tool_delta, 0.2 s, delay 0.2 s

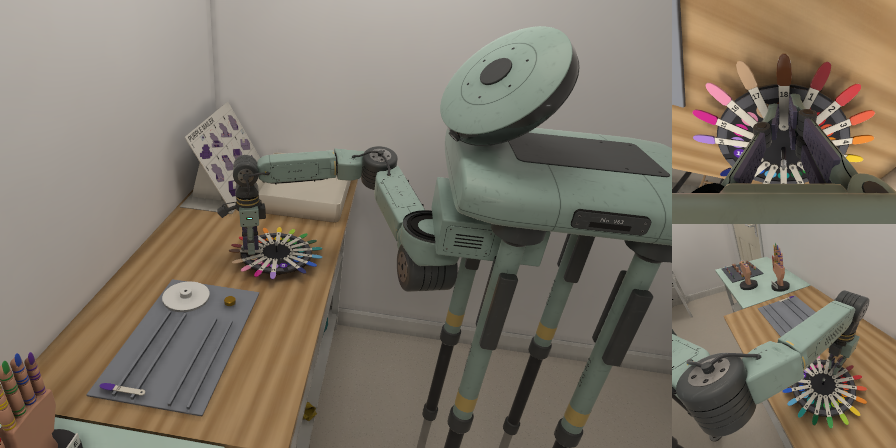R -196 802 1225, 4 100 1, -20 0 98, 11. Base. Camera 853, 3 50 87, 100 -7 0

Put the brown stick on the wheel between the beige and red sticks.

R500500500500500500515 B500500500
